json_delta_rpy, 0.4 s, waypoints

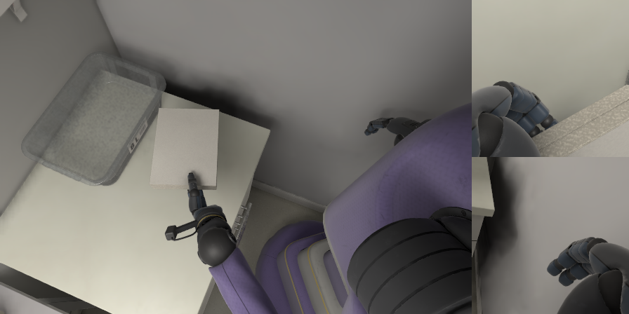R 284 -42 1062, -12 8 -99, 99 12 -11, 83, tips 17 -11 104, 26 92 107, 7 92 107. L 319 439 1063, 100 0 -5, 5 -1 100, 28, tips 17 -18 106, 26 -61 106, 7 -61 106. Camera 72 423 1793, 36 -13 -92, -28 -96 2

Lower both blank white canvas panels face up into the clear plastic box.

{"right": {"position": {"x": -0.1, "y": -0.1, "z": -0.4}, "rotation": {"roll": 0.0, "pitch": -0.5, "yaw": -0.5}}, "left": {"position": {"x": 30.7, "y": 26.5, "z": 28.0}, "rotation": {"roll": 0.0, "pitch": -0.2, "yaw": -2.6}, "grip": 0.16, "thumb": {"thumb_x": 2.4, "thumb_y": -26.4, "thumb_z": -8.3}, "index": {"index_x": 0.0, "index_y": 19.0, "index_z": -7.0}, "middle": {"middle_x": 0.0, "middle_y": 11.0, "middle_z": -3.0}}}
